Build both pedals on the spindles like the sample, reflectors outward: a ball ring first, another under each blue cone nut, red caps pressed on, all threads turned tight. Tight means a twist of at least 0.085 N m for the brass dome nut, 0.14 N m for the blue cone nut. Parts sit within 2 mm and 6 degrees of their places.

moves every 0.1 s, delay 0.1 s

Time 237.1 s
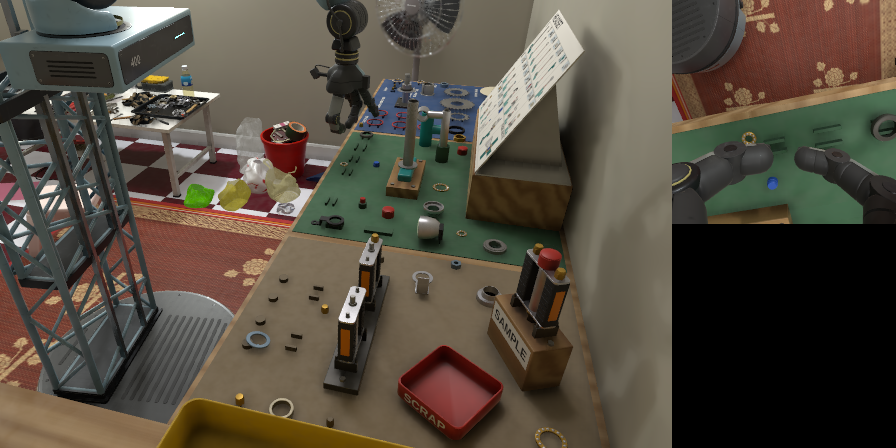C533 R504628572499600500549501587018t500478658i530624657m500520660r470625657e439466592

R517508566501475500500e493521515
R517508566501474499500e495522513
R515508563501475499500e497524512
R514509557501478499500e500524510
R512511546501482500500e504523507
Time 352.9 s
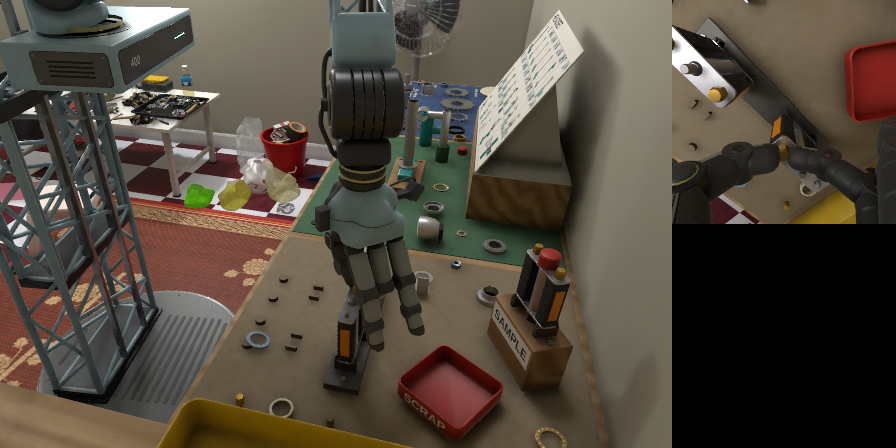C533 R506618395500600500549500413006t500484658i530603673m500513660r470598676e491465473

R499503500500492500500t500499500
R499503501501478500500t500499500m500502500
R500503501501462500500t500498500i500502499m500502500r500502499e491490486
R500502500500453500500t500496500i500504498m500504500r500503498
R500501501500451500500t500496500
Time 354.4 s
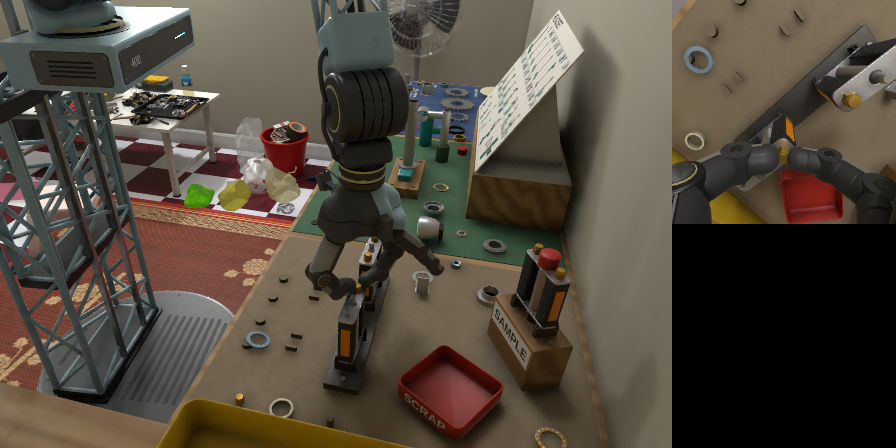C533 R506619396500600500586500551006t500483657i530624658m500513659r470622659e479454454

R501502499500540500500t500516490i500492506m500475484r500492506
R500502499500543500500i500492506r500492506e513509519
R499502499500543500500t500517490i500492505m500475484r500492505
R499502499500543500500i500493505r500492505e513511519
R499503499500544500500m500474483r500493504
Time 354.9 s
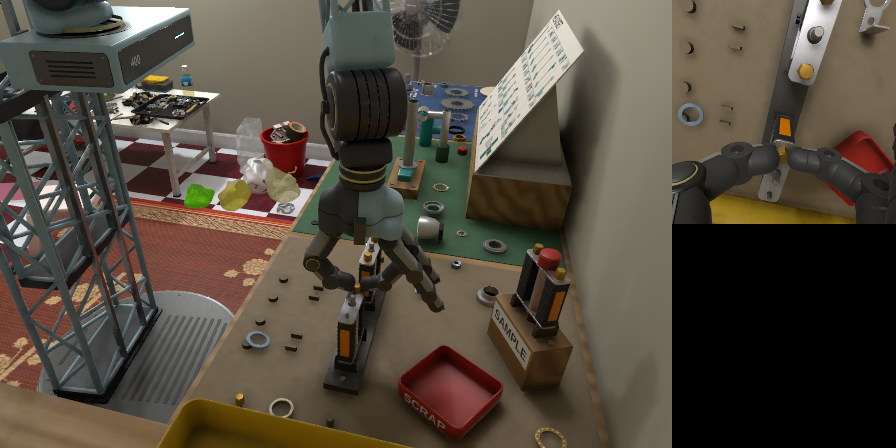C533 R507618396500600500599500486006t500484658i530610669m500513660r470610669e484458462

R499503499500544500500i500496502m500474482r500492504
R499503499500544500500i500500499e511512517
R499503499500543500500i500501499r500494503
R499503500500532500500i500497502r500494503e508510512
R499503500500515500500i500494503
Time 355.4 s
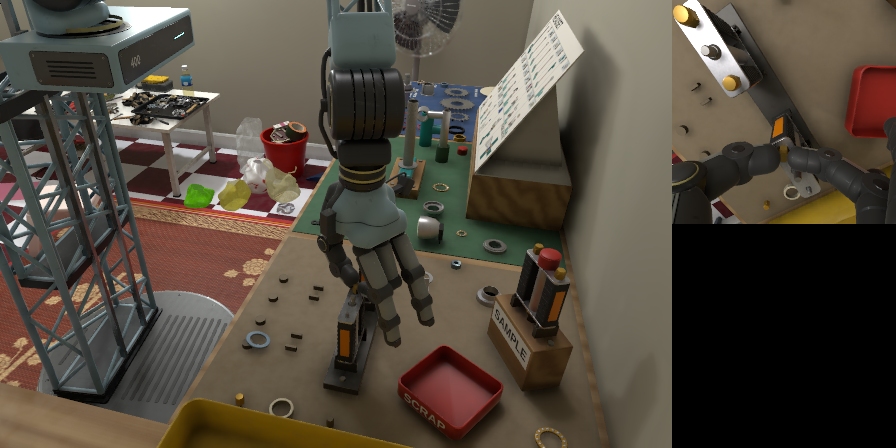C533 R507618396500600500560500420006t500484658i530605671m500513660r470599674e490464471

R499503500500504500500i500495503r500497501
hold
Rt500516489i500498501m500475483
Rt500508495i500498500m500487493
Rt500499500i500500499m500499500
Ri500502499m500501500
Rt500499500
Rt500499500m500502500
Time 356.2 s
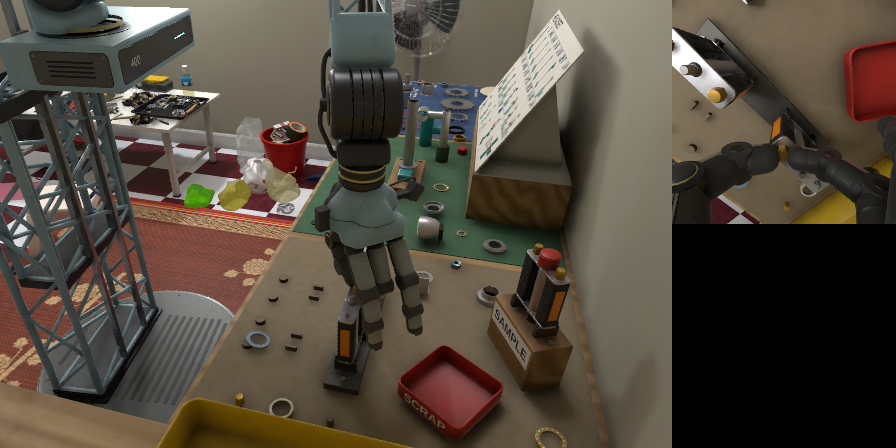C533 R507618395500600500548500412007t500483658i530601674m500514660r470594676e491465473

Rm500501500
Rt500495500m500504500
R499501500t500494500m500505500
R499494500500501500500t500495500
R498484499500504500500t500499500i500509495m500501500r500512494
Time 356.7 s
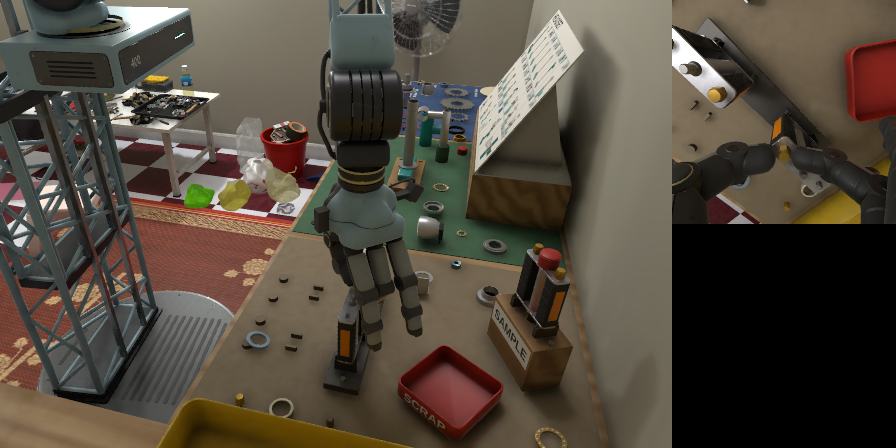C533 R506618396500600500548500412016t500479658i530601674m500518660r470594676e491465473

R492481495500515500500i500515490r500520489e497491509
R484485490500529500500i500518487r500520488e500497507
R479495486500539500500r500518488e504506502
R477505484500545500500i500510492r500512491e506513497
R475513484500547500500i500506495r500508493e508519493
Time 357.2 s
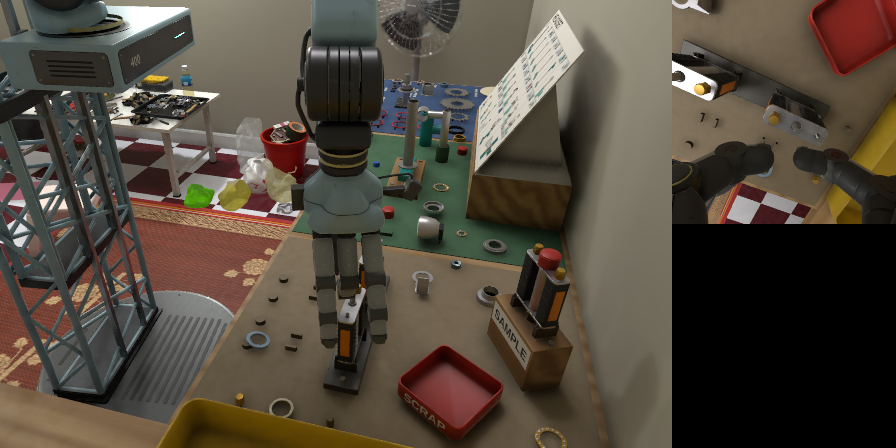C533 R499612391500600500504500400017t500479658i530619661m500519660r470619662e491463475

R475515484500548500500r500503497e508520492
R475514483500548500500i500502498r500504496e508520490
R475514484500548500500r500503497e507520489
R474515483500548500500e506520488
R474515484500547500500r500503497e505520487
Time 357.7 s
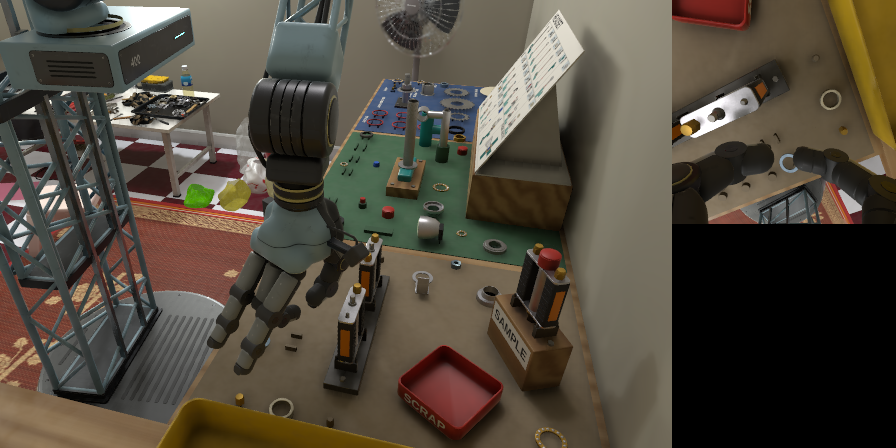C533 R486618382500600500425500434016t500479658i530624657m500519660r470620661e495474470

R475514484500547500500r500503497e504519486
R475514483499548500500r500503497e503518485
R475514484500548500500e502518484
R474515484500548500500r500507494e501518483
R476518484500545500500e500519481
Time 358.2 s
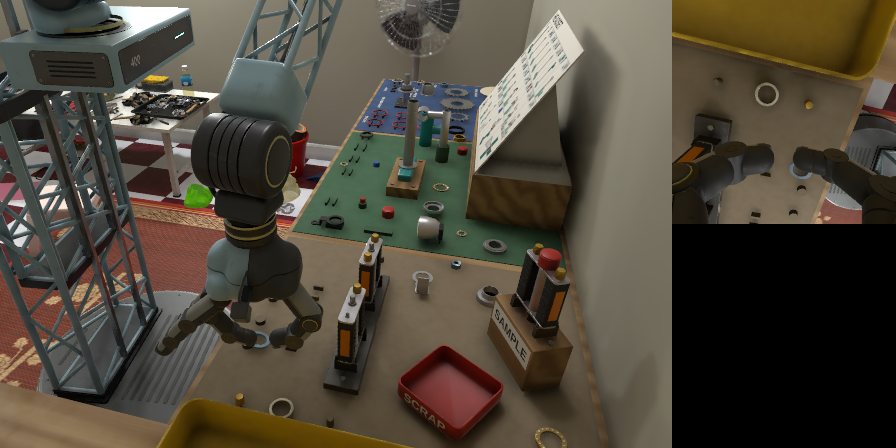C533 R473626374501600500401500516016t500479658i530624657m500519660r470617663e497485462

R479522486500539500500r500508493e500521481
R485524490500528501500r500503497
R492523495499516501500
R497517499499506500500
R499508500
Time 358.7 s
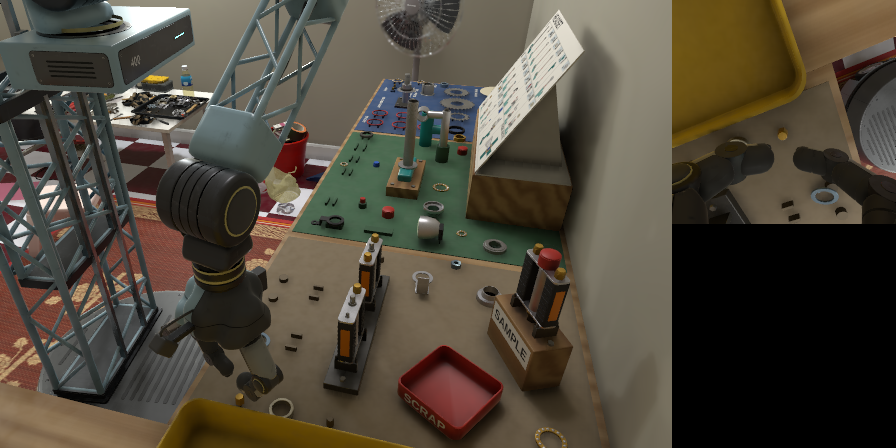C533 R465635368500600500423500563016t500479658i530624657m500519660r470624657e497496453

R499502500500500500500
hold
hold
R500509500
R501521500
R501526500e502517496
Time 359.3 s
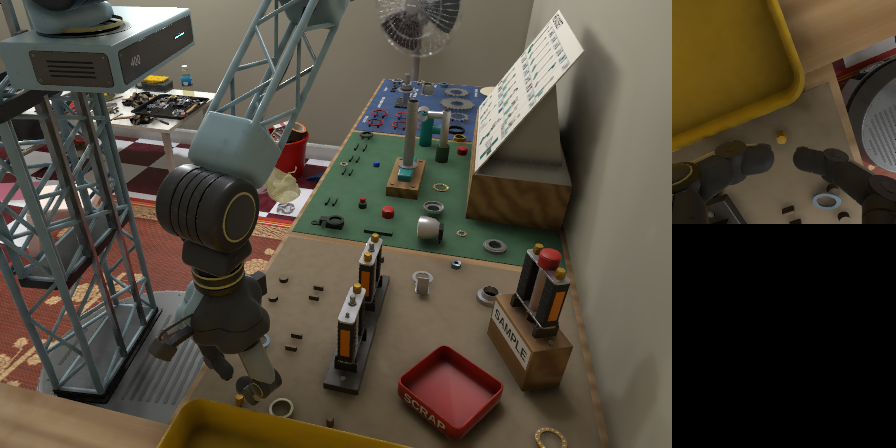C533 R464638368500600500424500565016t500479658i530624657m500519660r470625657e497497452

R501523500e502516497
R500515501e501510498
hold
hold
R500503500
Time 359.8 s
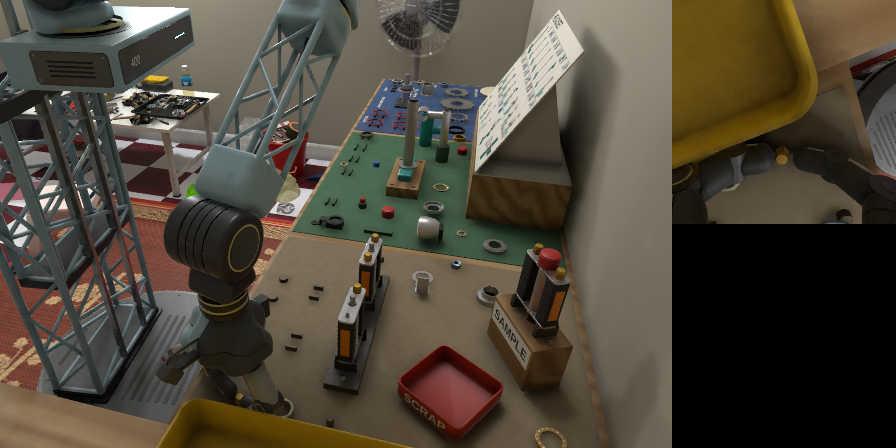C533 R465647368500600500424500565016t500479657i530624657m500518660r470625657e498504450

Rt500503501m500497501
Rt500504501m500496501
Rm500496501
Rt500504500m500495500
Rt500500499i500499501m500498499r500499501
Rt500501499i500496504m500497498r500493506
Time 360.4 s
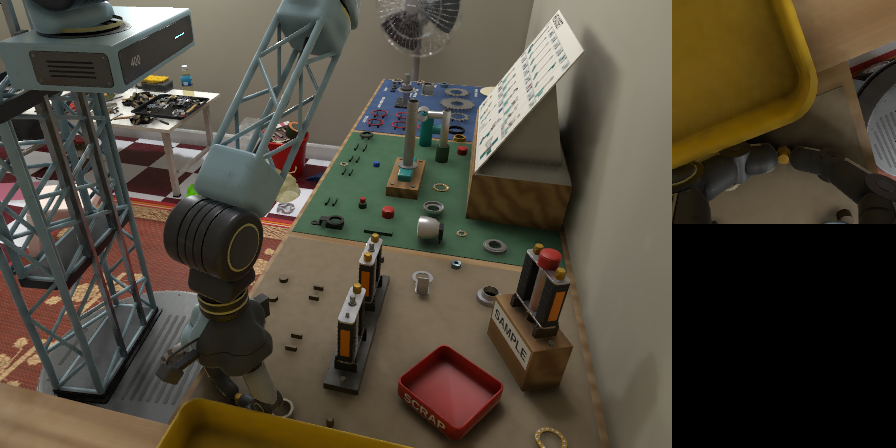C533 R465647368500600500424500565009t500482658i530624657m500515660r470625657e498504450

Ri500494505
Rt500502500i500492506m500496499r500492506
Ri500492506r500492506
Ri500492506r500492506
Rr500492505
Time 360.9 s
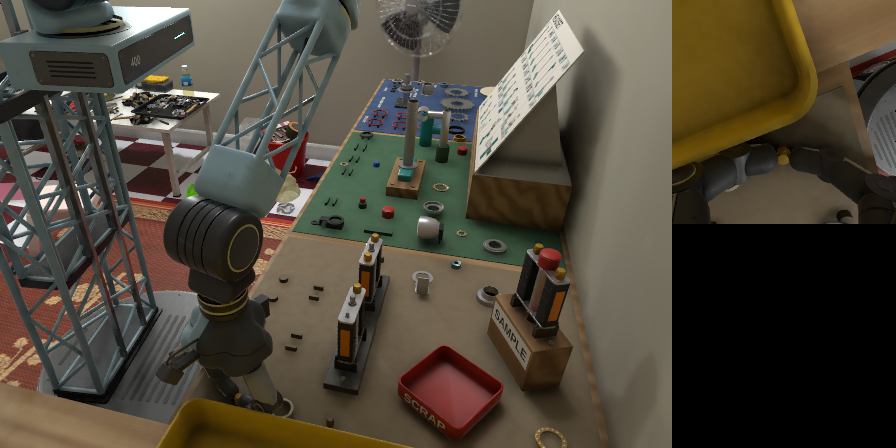C533 R465647368500600500424500565009t500482657i530615664m500515659r470614665e498504450

R500496501500499500500i500493505r500493504
R501487502500498500500i500494504
R504476507500491500500i500495503r500495503
R508467515500482500500e502471523
R513464524500471500500e503468532
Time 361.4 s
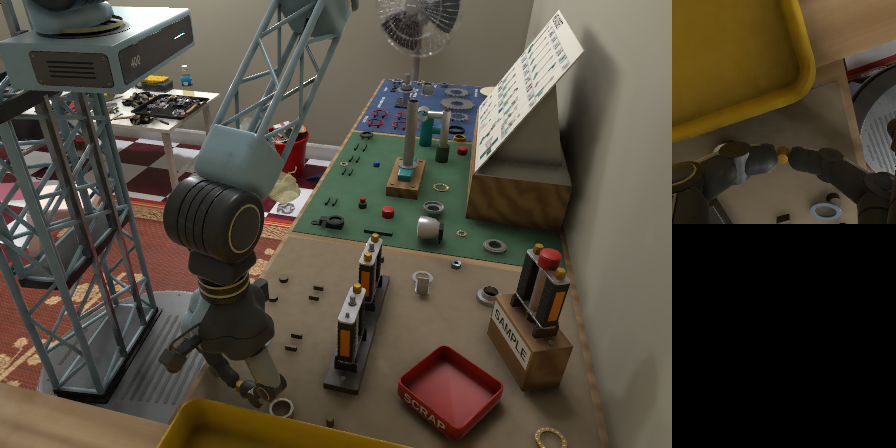C533 R466640370500600500418500557009t500482658i530606670m500514660r470607670e498499452

R518465530500462500500e501464536
R524466529500457500500e499463537
R531467524501455501500e497467534
R539468516501456501500e496471529
R545470508501457500500e495476523
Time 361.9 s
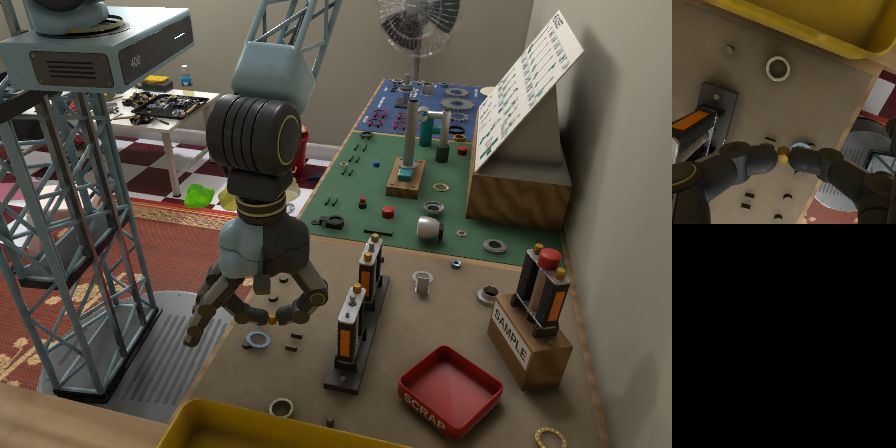C533 R478621384500600500401500488009t500482658i530605671m500514660r470606670e498481470

R545474502500461500500e495481516
R539480500500467500500e496488509
R530490499501476500500
R519500499501485500500
R510505499500492499500
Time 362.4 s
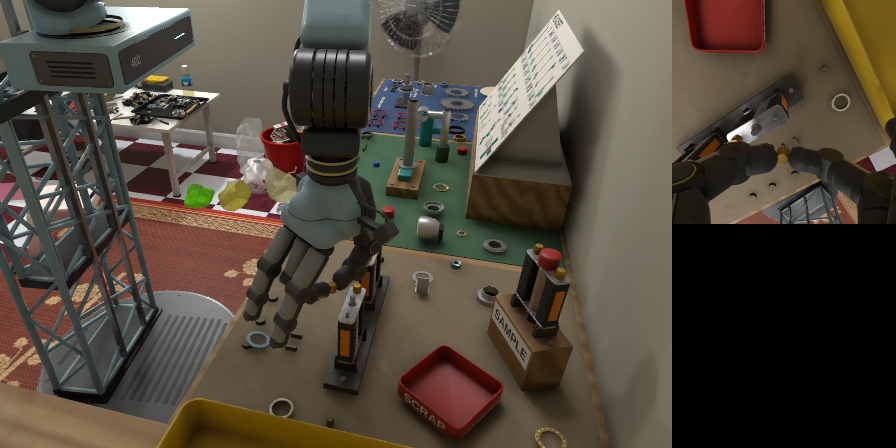C533 R497610385500600500423500436009t500482658i530605671m500514660r470606670e496473478

hold
hold
R500501500
Rt500503498r500499501
R502503498501500499500
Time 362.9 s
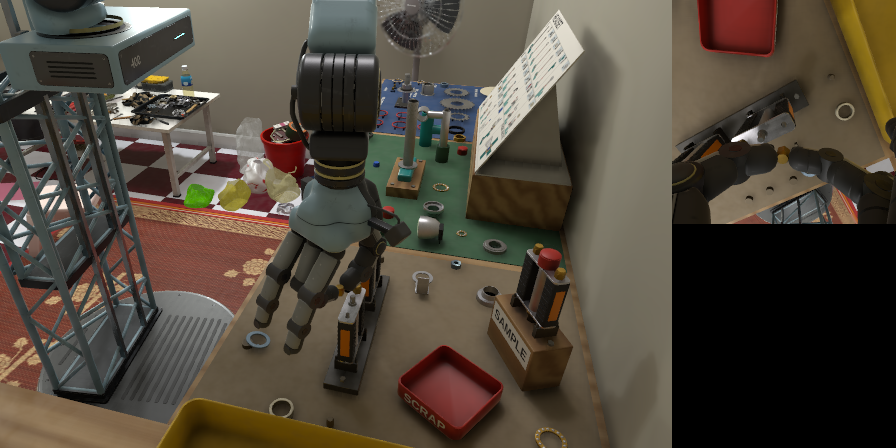C533 R500611385500600500428500431009t500482658i530605671m500514660r470606670e496474477

R505508494503500498500
R506512492504500498500
R505513493504501498500
R503511496502500498500
R501509498
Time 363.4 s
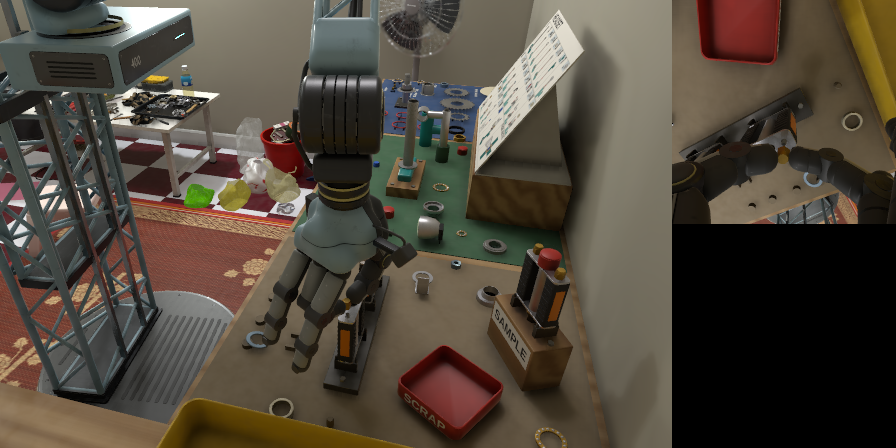C533 R502616382503600505428506431009t500482657i530605671m500514660r470605671e496476471

R501507500500500499500
R500506500
R499505500500512500500e503505503
R499503500500529500500e505507509
R499502501500540500500
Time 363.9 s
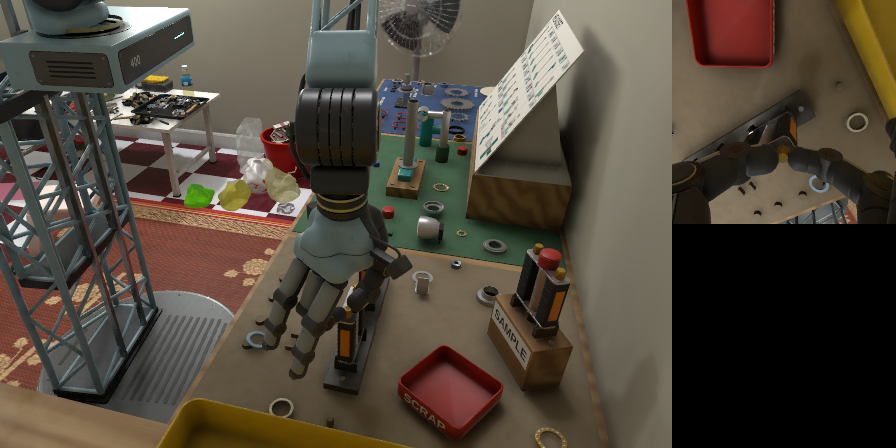C533 R502618382505600505420507440007t500483657i530605671m500513659r470605671e497478469

R499502501500543500500
R499502500500544500500e505507513
R500502501500545500500
R500502501500544500500e506509516
R499502501500543500500
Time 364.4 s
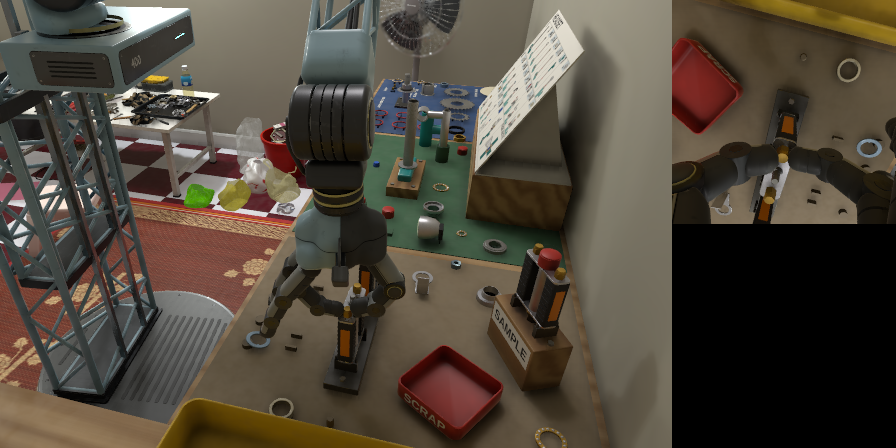C533 R502618382507600501400507506007t500483657i530605671m500513659r470605671e499482475

R500502501500542500500
R500502501500541500500e504507513
R500502501500540501500
R500502501500540501500e505511514
R500502501500536500500
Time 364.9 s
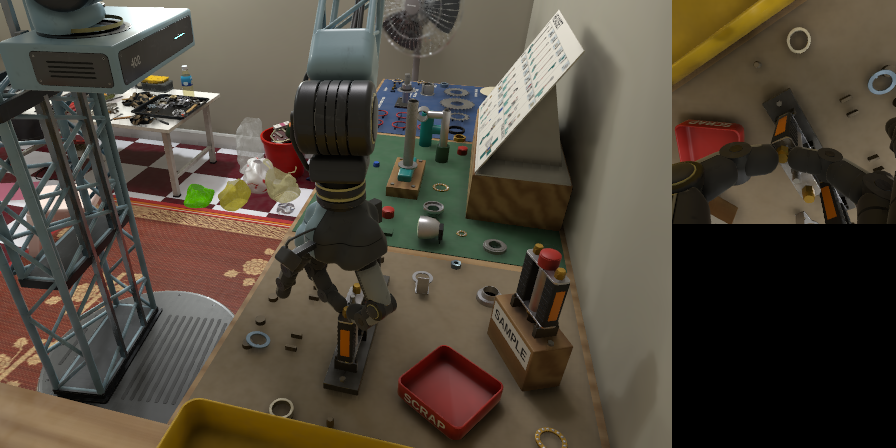C533 R503618382505600496438507578007t500483657i530605671m500513659r470605671e502486481

R500502501500522500500
hold
hold
Rt500502500
R500502500500498500500t500501500m500499499
R500502500500493500500t500499500m500500501
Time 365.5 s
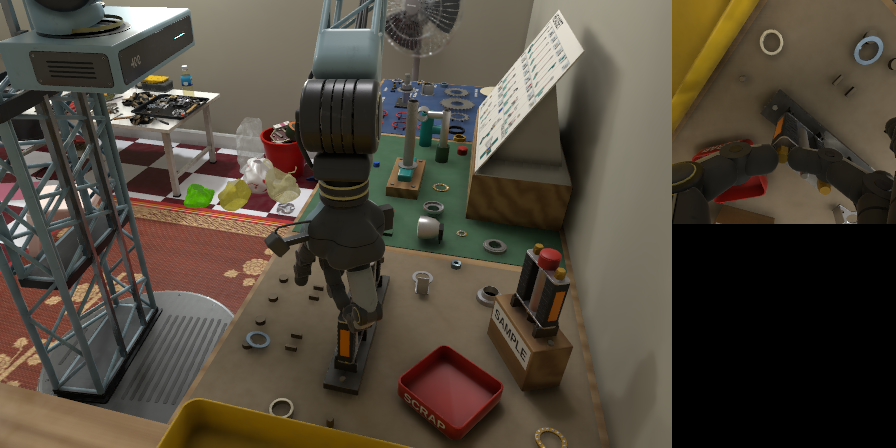C533 R502618382504600494461507592007t500483657i530605671m500513659r470605671e503489484

R500502500500479501500m500501500e499497498
R499501500500465503500t500499500
R500501500500458503500e498494496
R500500500500457502500
R499500500500457502500
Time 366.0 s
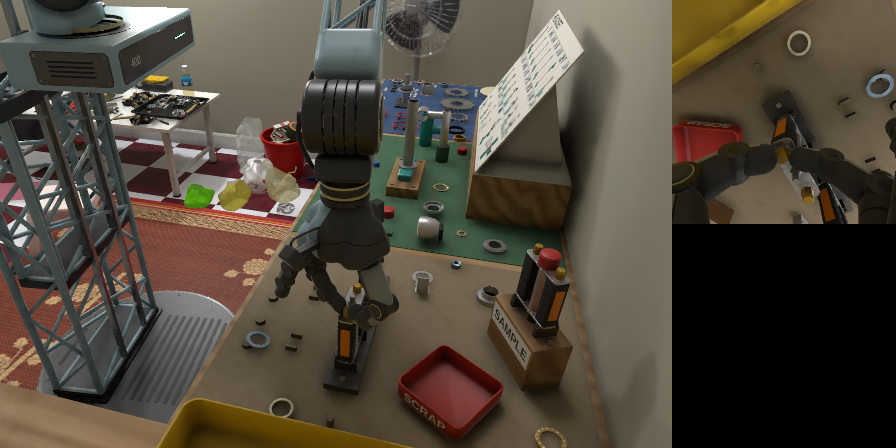C533 R502618382503600496425505566010t500481657i530605671m500515660r470605671e502487482

R499499499500457502500e496490492
R500499499500456502500
R500500500501455502500
R500499499501455502500t500500501i500508495m500500501r500507496e494489490
R500499499501456502500t500504501i500519486m500497501r500520486
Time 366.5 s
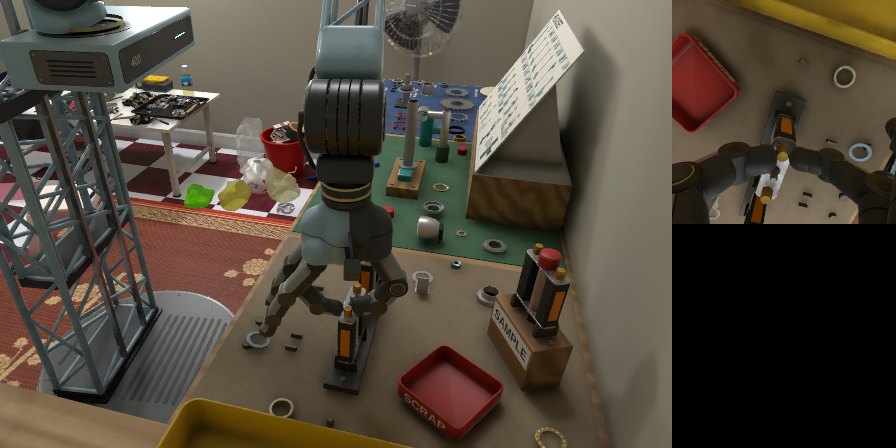C533 R502618382502600498400502492010t500481657i530605671m500515660r470605671e500482477

R501500500501456501500t500505501m500496501e494489491
R500500500501463501500t500505500m500495500
R499501499501480501500t500500499m500498498
R500501500500502500500t500502498i500498502m500495497r500501499
R500502501500524500500i500494505m500495496r500497502
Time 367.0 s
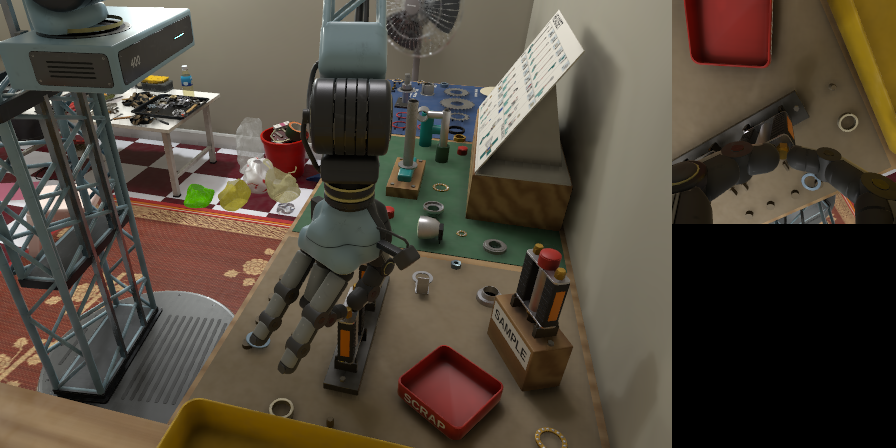C533 R502617382500600500427500432006t500483659i530624657m500513661r470623659e497478473

R500501501500538500500t500503498i500493506r500495504e506511510
R500501501500543500500t500504498i500492506m500495497r500495504
R500501500500543500500i500492506m500494498r500497502
R499501500500543500500t500505498i500492506m500493497r500498502e506512510
R500502500500543500500t500505497i500492505r500498502
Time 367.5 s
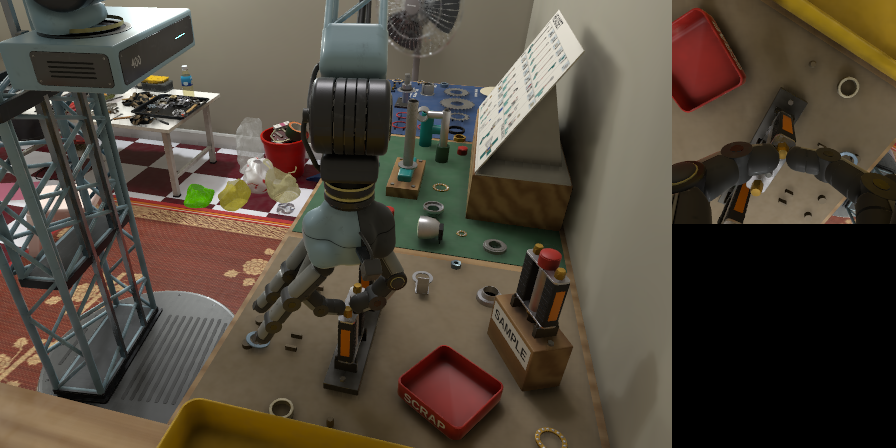C533 R502617382500600500401500487005t500483658i530615665m500512660r470613667e499482476

R500502500500543500500i500492505r500498501
R500502500500543500500i500492505e504510507
R500502500500543500500i500492505r500499501
R500502500500542500500i500492504r500502499e504510509
R500502500500542500500
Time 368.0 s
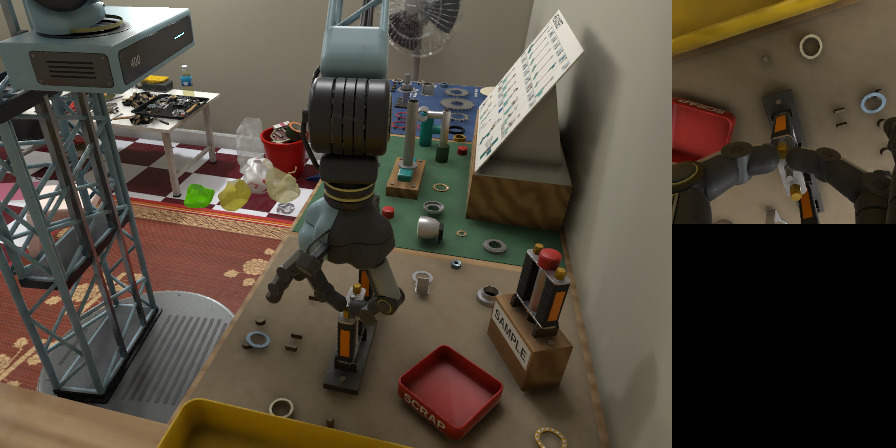C533 R502617382500600500421500562005t500483658i530603673m500512660r470605672e502488480

R500501500500542500500e504511508
R500501500500542500500i500497501
R500501500500531500500t500503498i500498501m500495498
R500502500500500500500t500501500i500501500m500499500
R499502500500472500500t500499500m500501500r500499500e498494498
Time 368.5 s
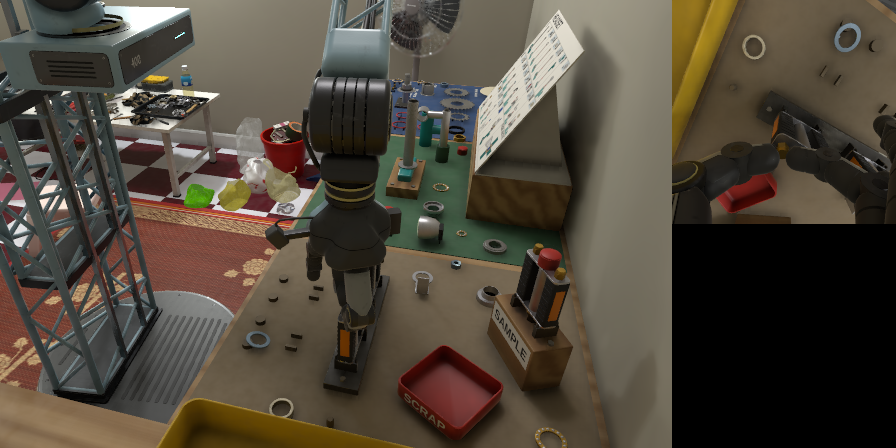C533 R503617382500600500481500598005t500483658i530596676m500512660r470608670e504493483

R499501500500460500500
R499501500500458500500t500498500m500501500e497491496
R500501500500458500500t500498500m500502500r500500501
R500502499500458500500t500497500m500503500r500498502
R500501499500457500500e496489494
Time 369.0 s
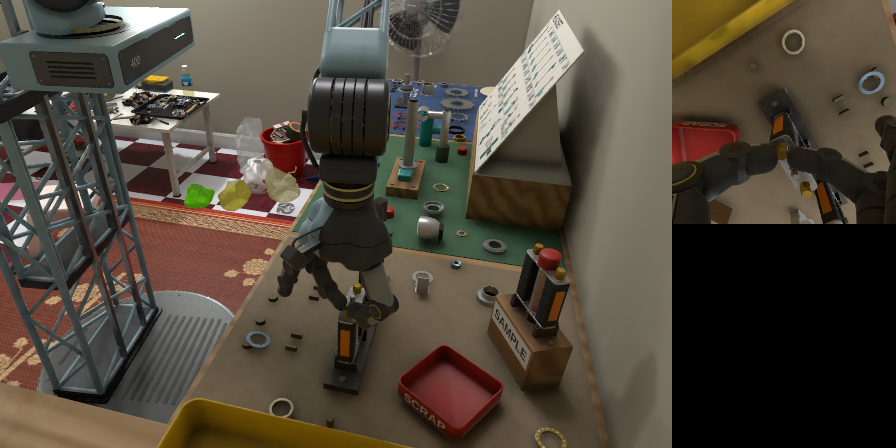C533 R502617382500600500426500567008t500482658i530598675m500513660r470607670e502489481

R499501500500457500500t500499500i500510494m500502500r500507495
R500500500500457500500t500501500i500516490r500513491e496489495
R500500500500457500500i500516490m500501500r500510492
R500502499500457500500t500502500i500519486m500499500r500515488
R500501499500457500500t500505500m500495500e494487492
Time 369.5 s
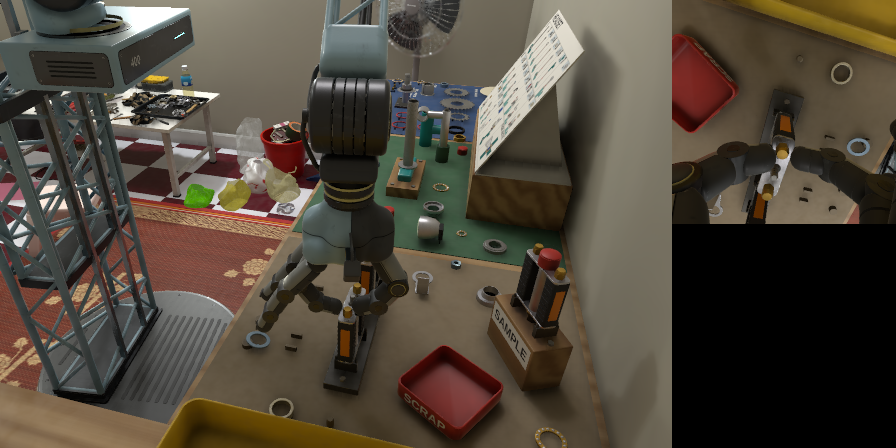C533 R502617382500600500400500494012t500481658i530611667m500516660r470613667e500483477

R500500500500457500500t500505500
R500501500500460500500t500505500m500495500e494488492
R500501500500474500500t500500499m500499499
Rt500501498i500499502m500496497r500499500
Rt500503497i500494505m500494496r500495504
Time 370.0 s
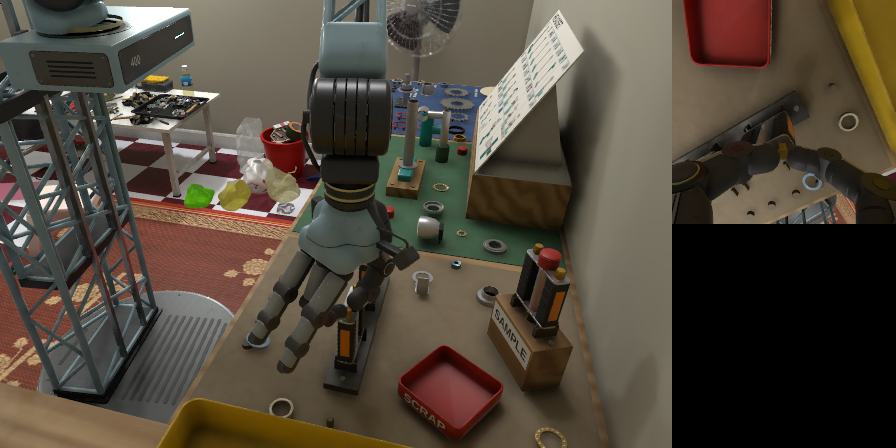C533 R502617382500600500427500431006t500484659i530624657m500513661r470624657e497478473

Ri500493506r500493506
R500501500500503500500t500505497i500492506m500493496r500492506
R500501500500518500500i500492506m500492496r500492506
R500501500500534500500i500492506r500492506e505509509
R500501500500542500500i500492505r500492505
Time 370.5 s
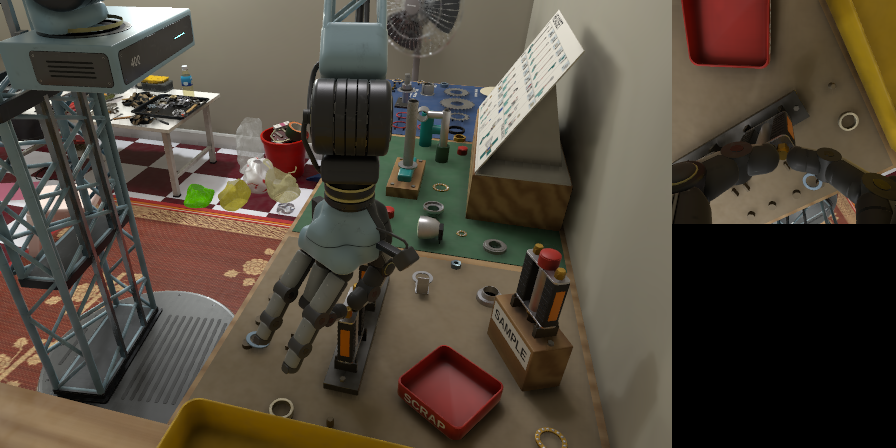C533 R502617382500600500421500439006t500483658i530615664m500513660r470615665e498478473

R500501500500543500500i500492505r500492505e506512511
R500501500500543500500i500492505r500492505
R500501501500543500500i500492505r500492505e505510510
R500501500500544500500i500492504r500492504
R500502500500544500500i500493503e505511509
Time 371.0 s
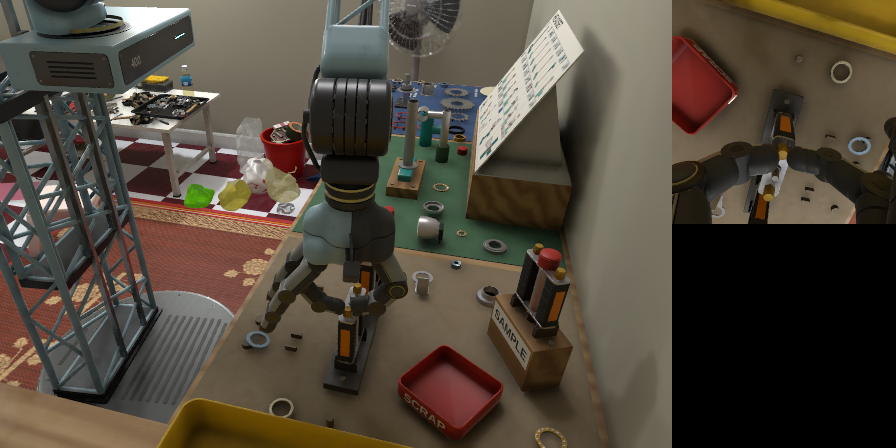C533 R503617382500600500401500512006t500483658i530603672m500513660r470604672e501485478

R500501501500543500500
R500501501500542500500i500496502r500496502e504510508
R500501500500541500500
R500501500500541500500
R501501500500542500500e503509507
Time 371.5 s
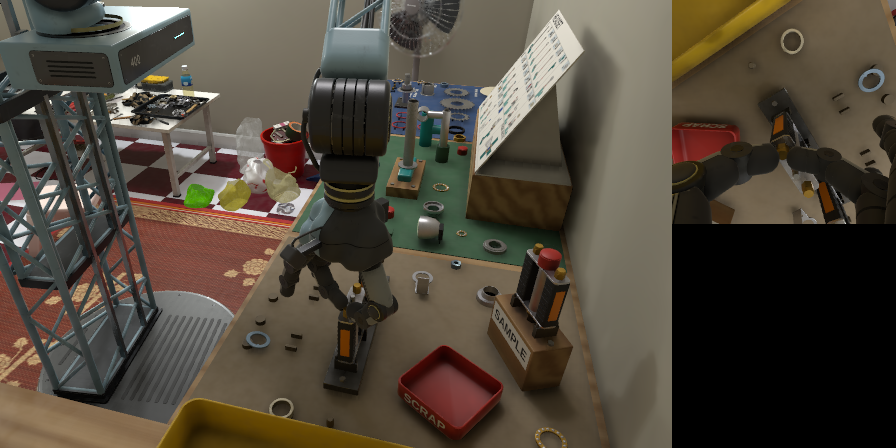C533 R503617382500600500439500579006t500483658i530595676m500513660r470596676e503490482

R500501500500540500500t500504498m500493497
R500501500500514500500t500502499m500497499
R500501500500481500500t500499500m500501500e499496500
R499501500500462500500
R500501500500458500500
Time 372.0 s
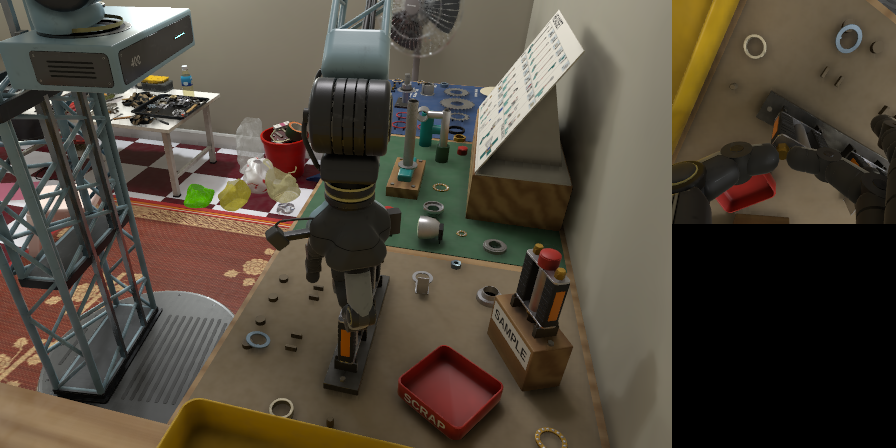C533 R503617382500600500470500595006t500483658i530594676m500513660r470594677e504493483

R500501500500458500500t500498500m500502500e497490496
R499501500500458500500t500497500m500503500
R500501500500458500500t500498500i500509496r500509495
R499501499500457500500i500510495r500510495e496489494
R499501499500457500500i500517490r500517491
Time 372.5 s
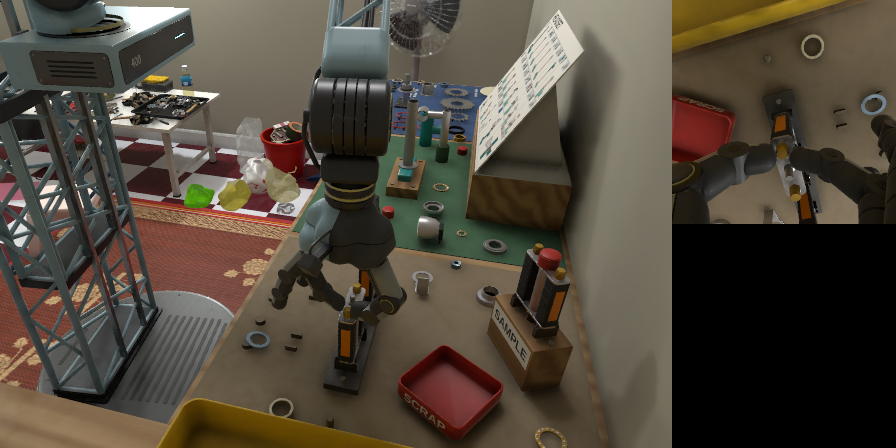C533 R503617382500600500412500547012t500481658i530596676m500516660r470596676e502487480

R500501500500457500500t500501500i500516490r500516490e495488494
R501500500500457500500i500516489r500514490
R500501499500457500500t500504500i500514489m500497500r500514489e495488493
R501500499500457500500t500505500m500495500
R500501500500457500500t500505500m500495500e494488492
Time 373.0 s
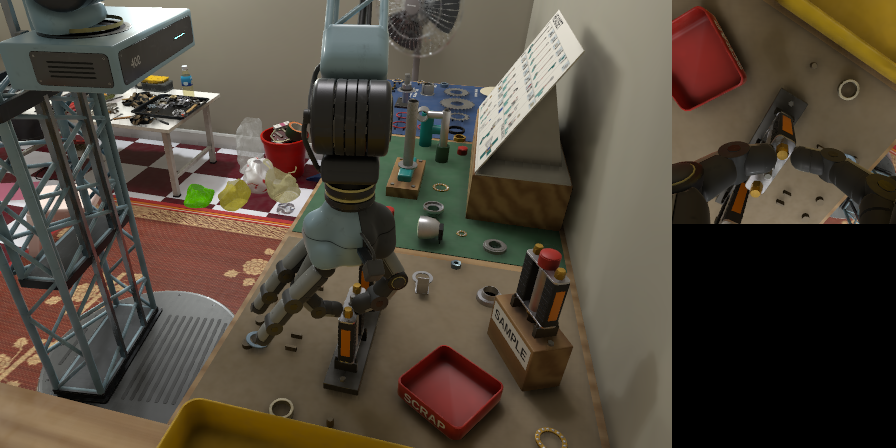C533 R502617382500600500403500477012t500481658i530617663m500516660r470617664e499482476

R500501500500468500500t500504500m500495500
Rt500500499m500498498
R499502500500509500500t500502498i500496504m500495497r500497502
R499502500500530500500t500503497i500493506m500494496r500493506
R500501501500541500500t500505497i500493506m500493496r500493506e506511510
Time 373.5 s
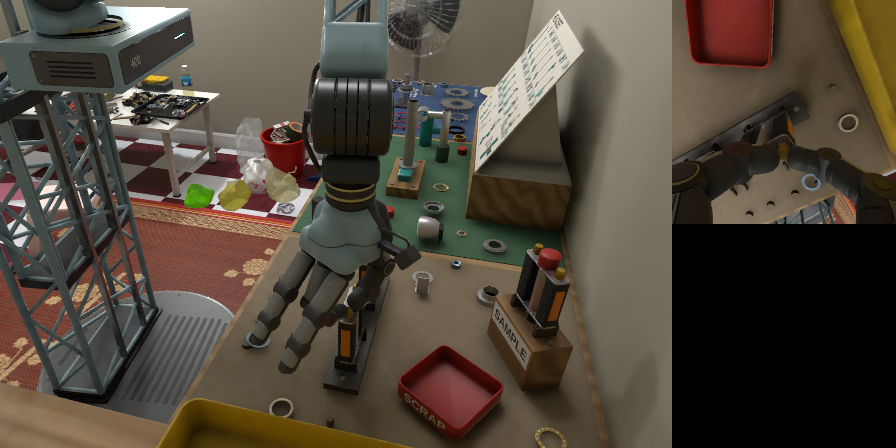C533 R502617382500600500423500436006t500484658i530624657m500513660r470624658e498479474

R500501501500543500500i500492506m500492496r500492506
R500501500500543500500i500492506r500492506e506512510
R500502500500543500500i500492506r500492506
R500501500500543500500i500492505r500492505e505511509
R500501500500543500500i500492505r500492505
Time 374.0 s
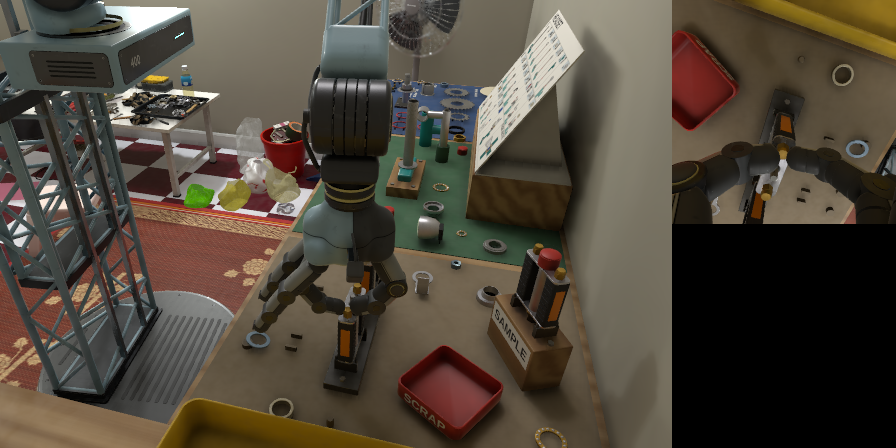C533 R503617382500600500400500508005t500484658i530612667m500512660r470612667e501485478

R500501501500543500500i500492505r500492505e504510508
R500501501500543500500i500492505r500492504
R500501500500542500500e503509506
R500502500500542500500
R500501500500542500500r500495502e503509507
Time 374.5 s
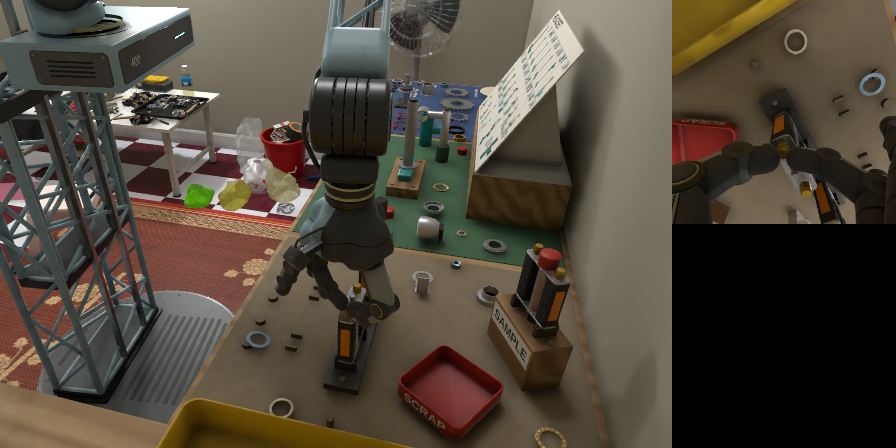C533 R503617382500600500435500576005t500484658i530601674m500512660r470600674e503490482

R500501500500542500500
R500501500500523500500t500503498m500496498r500498501
R500501500500490500500t500500499m500499500r500503499e500499501
R500501500500466500500t500499500m500501500
R500501500500458500500r500502499
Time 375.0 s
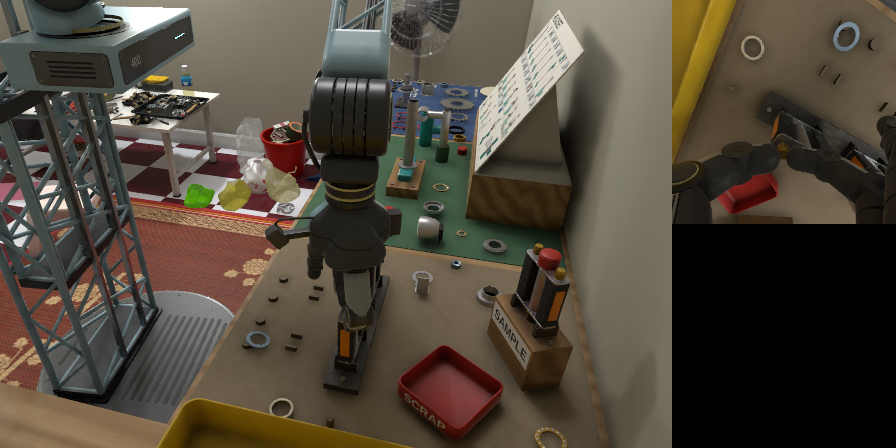C533 R503617382500600500474500596005t500484658i530599675m500512660r470597675e504493484

R499501500500458500500t500499500m500502500e496488494
R499501500500458500500t500498500m500502500
R500501500500458500500t500497500m500503500e497491495
R500501499500457500500t500497500m500502500
R500502500500457500500t500499500i500511494r500511494e496490494
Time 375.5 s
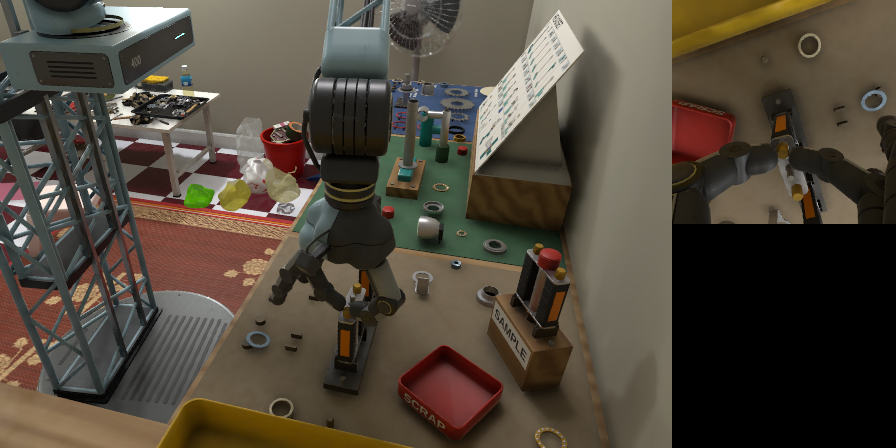C533 R503617382500600500414500551010t500482658i530599675m500515660r470599674e502488480

R500501500500457500500i500518488m500501500r500518489
R500500500500457500500t500501500i500517488r500519488e495488493
R500500499500457500500t500503500i500515488m500498500r500517487
R500501499500457500500t500506500m500495500e495489492
R500501500500457500500
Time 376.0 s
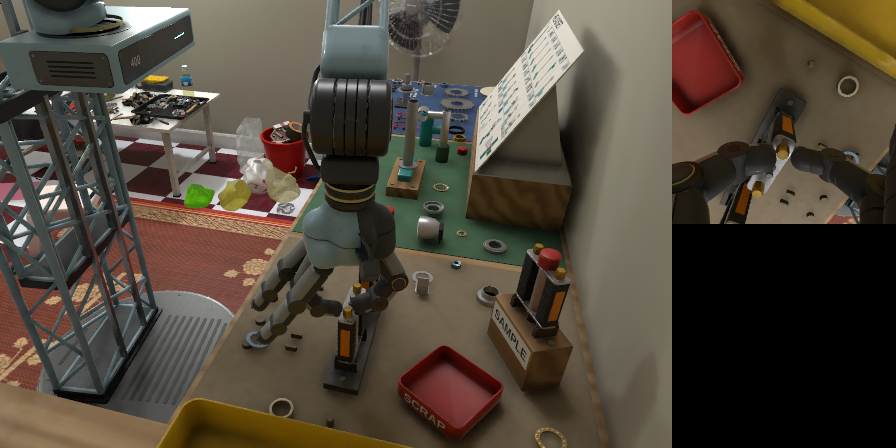C533 R502617382500600500402500482012t500481658i530613667m500516660r470617664e500482476

R500501500500463500500t500505500m500495500
R500501500500480500500t500500499m500498499
R500501499500494500500t500501498i500499501m500495497r500497503e500500501
R500502500t500504496i500494505m500493495r500493506
Ri500490508m500493496r500493506
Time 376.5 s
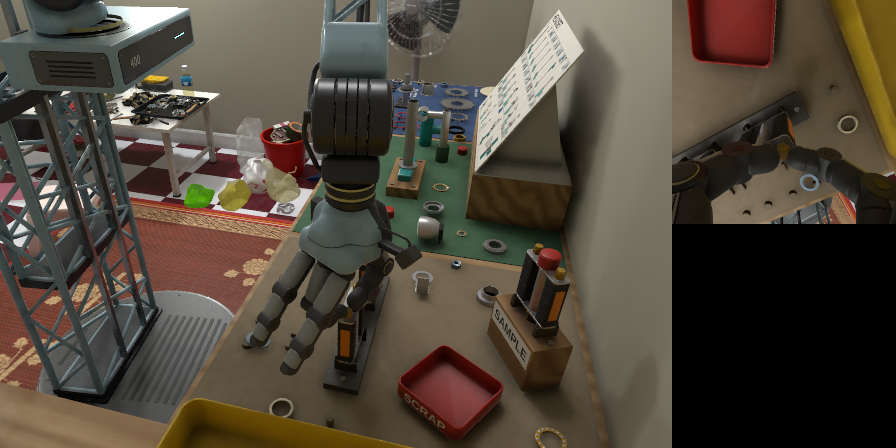C533 R503617382500600500428500430006t500484658i530624658m500513660r470624657e498478473

R500501500500507500500t500505497m500492496r500492506
R500501500500523500500i500492506r500492506
R500501500500537500500i500492505r500492506
R500501500500543500500i500492505r500492505e506511510
R500501501500544500500i500492505r500492505
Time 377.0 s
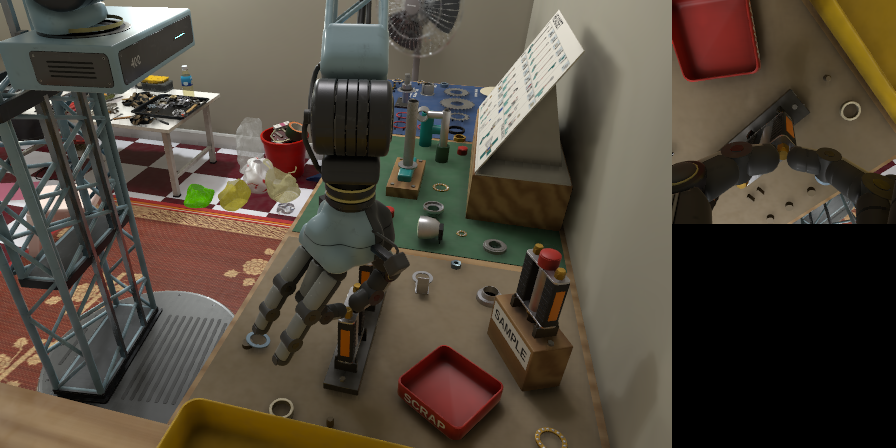C533 R503617382500600500411500455006t500484658i530612667m500513660r470612667e499481475

R500501501500543500500i500492505r500492505e505511509
R500501500500543500500i500492505r500492505
R500502500500543500500i500494503r500492504e505512510
R500501501500543500500
R500501501500543500500
